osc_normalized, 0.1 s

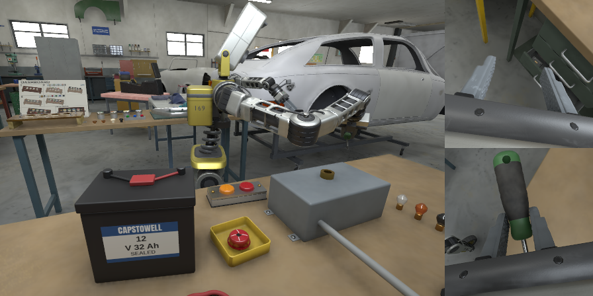R 549 -209 164, 33 54 -78, 85 -53 -1, 28. L 471 189 201, 65 -41 -64, -53 -85 0, 60. Base. Camera -78 -1085 426, 10 94 -34, 99 -10 2

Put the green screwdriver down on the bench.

[0.062, -0.130, -0.058, -0.024, 0.026, -0.110, 0.66, 0.000, 0.003, -0.001, 0.000, 0.000, 0.000, -0.10, 0.000, 0.000, 0.000]
